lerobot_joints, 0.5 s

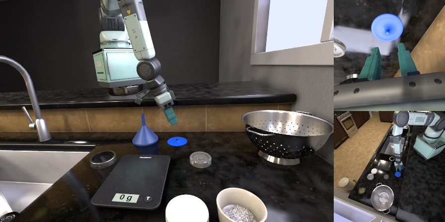R joints 16 73 13 111 -48 -9 -34, 408 13 101, 12 31 -94, -93 36 0, 34. Camera 909 -370 315, -78 56 -27, 60 80 -6
{"j1.pos": 16.4, "j2.pos": 72.9, "j3.pos": 13.2, "j4.pos": 110.9, "j5.pos": -47.5, "j6.pos": -9.4, "j7.pos": -34.5, "grip.pos": 36}

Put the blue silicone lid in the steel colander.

{"j1.pos": 16.7, "j2.pos": 75.8, "j3.pos": 13.7, "j4.pos": 108.1, "j5.pos": -48.6, "j6.pos": -8.6, "j7.pos": -34.9, "grip.pos": 36}
